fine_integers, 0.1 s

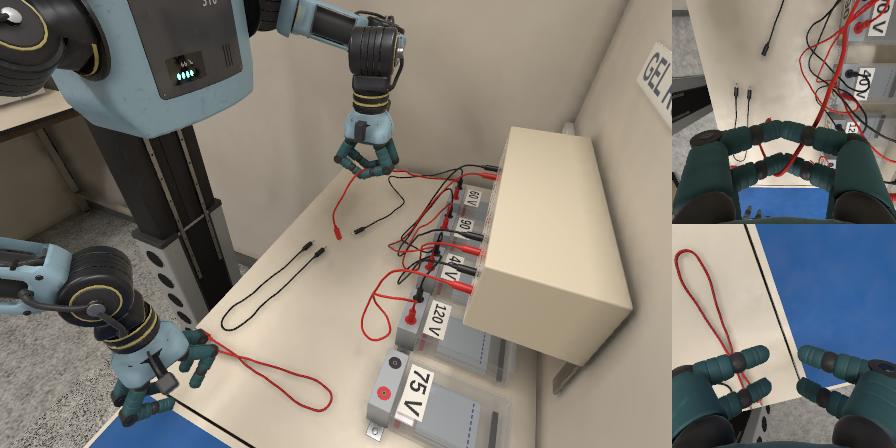R 280 -343 87, 15 0 -99, -31 -95 -5, 23, tips 19 -20 109, 19 20 109, -19 20 109, -19 -20 109. L 387 85 246, -1 0 -100, 100 0 -1, 0, tips 19 2 109, 19 -6 111, -19 -4 110, -19 4 110. Base. Camera 591 -441 580, -36 69 -63, 89 45 -2
28023,-34291,8743,-30680,4872,-2264,2338,1857,-2006,10906,1857,1952,10873,-1857,1970,10884,-1857,-2001,10882,38733,8512,24583,-22125,-22166,116,0,1857,235,10939,1857,-613,11069,-1857,-444,11028,-1857,422,10961,0,0,0

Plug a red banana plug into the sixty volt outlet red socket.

28026,-34286,8736,-30683,4870,-2265,2361,1856,-2050,10917,1857,1999,10857,-1857,1995,10898,-1857,-2027,10896,39903,6975,21308,-22251,-22197,53,0,1857,-1539,9030,1857,1914,7946,-1857,1958,7939,-1857,-1962,7999,-5,-1,-1
